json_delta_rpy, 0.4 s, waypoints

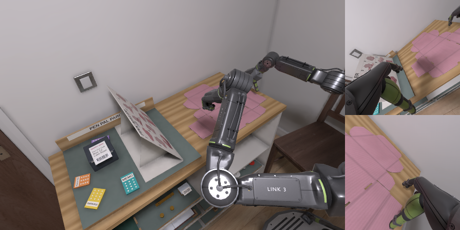R 723 -181 56, -2 -5 -100, 98 18 -3, 96, tips 15 -12 123, 23 106 124, 6 106 125, -10 40 66, -21 39 60. L 487 264 251, 0 0 -100, -100 0 0, 96, tips 15 12 123, 23 -106 124, 6 -106 125, -10 -40 66, -21 -39 60. Base. Camera 29 669 785, 68 -32 -66, -51 -85 -12

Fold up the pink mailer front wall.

{"right": {"position": {"x": -13.7, "y": -3.4, "z": -4.0}, "rotation": {"roll": 0.6, "pitch": 5.0, "yaw": 0.1}, "thumb": {"thumb_x": -0.2, "thumb_y": 0.3, "thumb_z": 0.1}, "index": {"index_x": -0.1, "index_y": 0.1, "index_z": 0.0}, "middle": {"middle_x": -0.2, "middle_y": 0.0, "middle_z": 0.0}, "ring": {"ring_x": 0.0, "ring_y": 0.1, "ring_z": -0.3}, "little": {"little_x": 0.3, "little_y": 0.0, "little_z": 0.0}}, "left": {"position": {"x": 0.0, "y": 0.2, "z": -0.6}, "thumb": {"thumb_x": -0.1, "thumb_y": -0.3, "thumb_z": 0.1}, "index": {"index_x": -0.1, "index_y": -0.1, "index_z": 0.0}, "middle": {"middle_x": 0.1, "middle_y": 0.0, "middle_z": 0.0}, "ring": {"ring_x": 0.0, "ring_y": -0.1, "ring_z": -0.2}, "little": {"little_x": 0.2, "little_y": 0.0, "little_z": 0.0}}, "base": {"forward": 0.9, "left": 0.2, "turn_left": 0.0}}
